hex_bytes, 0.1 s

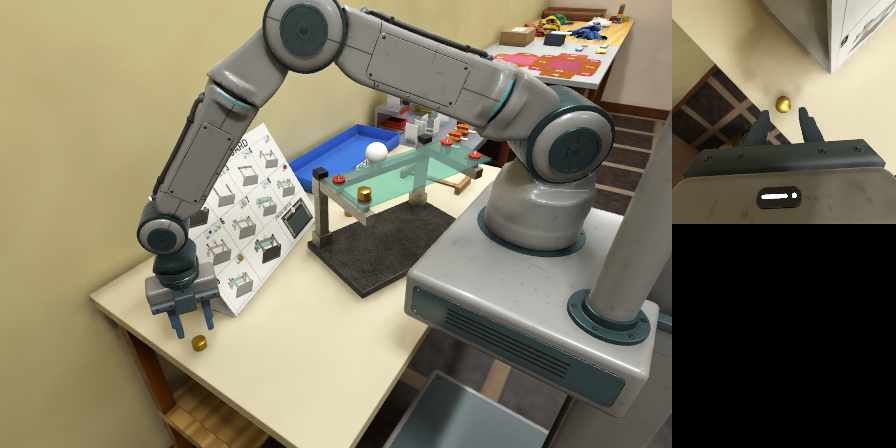R -271 574 521, -1 100 0, 92 1 39, 41. Base. Camera 630, -1 56 83, 100 2 0

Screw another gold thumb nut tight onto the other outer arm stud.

7FB8018728008008009FB800800800
